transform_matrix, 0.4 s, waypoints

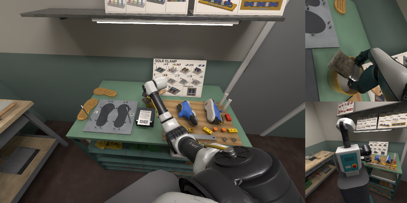R 601 -343 94, 3 -17 -98, 99 14 0, 45, tips 15 16 124, 23 76 125, 7 76 125, -10 43 56, -22 42 51. Base. Head -30 45. Camera 66 -45 670, 61 -35 -71, -50 -87 0
matrix: -0.138 0.990 0.027 0.601 0.975 0.141 -0.171 -0.343 -0.173 0.003 -0.985 0.094; gripper: 0.045; thumb: 0.015 0.016 0.124; index: 0.023 0.076 0.125; middle: 0.007 0.076 0.125; ring: -0.010 0.043 0.056; little: -0.022 0.042 0.051
base: 0.000 0.000 0.000
head: -0.524 0.785

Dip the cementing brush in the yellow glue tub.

matrix: -0.138 0.990 0.028 0.601 0.975 0.141 -0.172 -0.342 -0.174 0.003 -0.985 0.087; gripper: 0.030; thumb: 0.017 0.047 0.116; index: 0.021 0.060 0.122; middle: 0.006 0.061 0.120; little: -0.021 0.042 0.051
head: -0.522 0.784
